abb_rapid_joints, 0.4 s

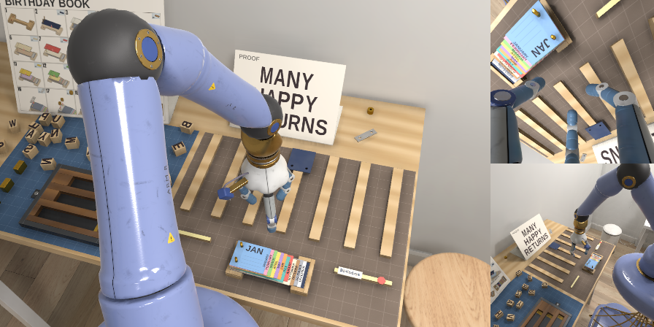R joints -29 40 -34 118 38 34 -55, 461 4 74, -1 -2 -100, 91 41 -1, 64, tips 0 -55 146, 28 17 147, -28 16 147. Torso joints 579. Base. Camera -57 -171 896, 58 24 -78, 30 -95 -7
MoveAbsJ [-29.0,39.9,-33.8,118.0,38.1,33.6,-55.5], vmax, fine, tool0;
g_MoveTo 63.5;
Set_thumb [0.0,-54.7,146.5];
Set_index [27.9,16.5,146.9];
Set_middle [-27.8,16.1,146.9];
Set_torso [579.4];
Set_base [0.0,0.0,0.0];

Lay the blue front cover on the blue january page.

MoveAbsJ [-20.3,45.0,-26.9,103.2,30.2,38.6,-79.9], vmax, fine, tool0;
g_MoveTo 63.1;
Set_thumb [0.0,-54.5,146.5];
Set_index [27.8,17.1,146.5];
Set_middle [-28.1,16.5,147.2];
Set_base [-0.1,0.0,0.0];
